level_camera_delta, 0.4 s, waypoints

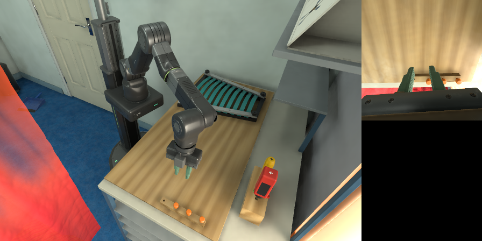R 12 636 425, -5 100 -9, 91 0 -42, 31. Base. Camera 745, 1 67 74, 100 -1 0

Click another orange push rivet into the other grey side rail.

R478497413498516500500 B500500500
